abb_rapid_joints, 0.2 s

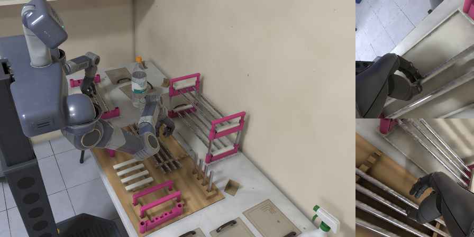R joints -13 52 -55 51 23 -76 55, 533 92 811, -27 0 -96, 96 1 -27, 27, tips 15 26 124, 24 68 125, 6 68 125, -10 40 66, -21 39 59. L joints 81 59 -74 50 50 -92 144, 343 625 795, 41 -5 -91, 91 -5 41, 9, tips 15 -34 125, 24 -58 126, 6 -58 125, -10 -43 56, -22 -42 50. Torso joints 609. Base. Camera -73 -994 1868, 43 67 -61, 86 -50 6
T_ROB_R: MoveAbsJ [-13.1,52.3,-55.4,51.4,23.3,-75.7,55.3], vmax, fine, tool0;
T_ROB_R: g_MoveTo 27.3;
T_ROB_R: Set_thumb [15.4,25.6,124.2];
T_ROB_R: Set_index [24.3,67.8,125.3];
T_ROB_R: Set_middle [6.5,67.8,125.2];
T_ROB_R: Set_ring [-9.5,40.4,66.0];
T_ROB_R: Set_little [-21.0,38.8,59.4];
T_ROB_L: MoveAbsJ [81.5,58.6,-74.2,50.3,49.5,-91.8,143.5], vmax, fine, tool0;
T_ROB_L: g_MoveTo 8.8;
T_ROB_L: Set_thumb [15.2,-34.4,124.8];
T_ROB_L: Set_index [24.2,-58.4,125.6];
T_ROB_L: Set_middle [6.2,-57.9,125.2];
T_ROB_L: Set_ring [-9.8,-43.2,55.6];
T_ROB_L: Set_little [-22.2,-42.1,50.4];
Set_torso [608.7];
Set_base [0.0,0.0,0.0];

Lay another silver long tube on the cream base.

T_ROB_R: g_MoveTo 27.4;
T_ROB_R: Set_thumb [15.6,26.2,124.2];
T_ROB_R: Set_index [24.3,67.7,125.2];
T_ROB_R: Set_middle [6.5,67.7,125.2];
T_ROB_R: Set_ring [-9.5,40.4,66.2];
T_ROB_R: Set_little [-21.6,38.8,59.4];
T_ROB_L: MoveAbsJ [81.9,57.9,-74.8,51.2,48.2,-90.8,144.6], vmax, fine, tool0;
T_ROB_L: g_MoveTo 0.0;
T_ROB_L: Set_thumb [16.2,-43.6,121.7];
T_ROB_L: Set_index [22.7,-53.8,124.6];
T_ROB_L: Set_middle [5.6,-52.4,123.6];
T_ROB_L: Set_ring [-9.9,-43.5,55.5];
T_ROB_L: Set_little [-21.8,-42.1,50.3];
Set_base [0.0,-0.1,0.0];
